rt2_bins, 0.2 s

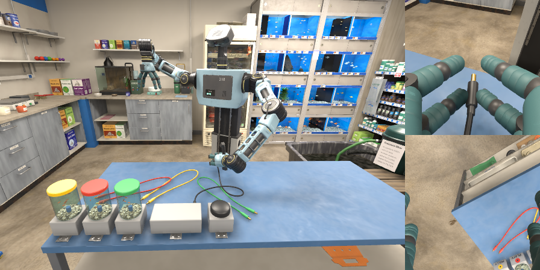R 337 -346 1281, 0 0 -100, 0 100 0, 112, tips 19 -66 131, 19 66 131, -19 66 131, -19 -66 131. L 355 104 925, -59 -74 -33, -78 63 0, 14, tips 19 15 131, 19 -15 131, -19 -12 130, -19 11 129. Base. Camera 1211 473 1411, -83 -43 -35, -47 88 1

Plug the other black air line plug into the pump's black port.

0 128 128 128 128 128 128 0 128 128 128 128 128 128 128 128 128 128 128 128 139 133 141 128 127 165 222 128 128 128 128 128 128 128 128 128 128 128 128 128 128 128
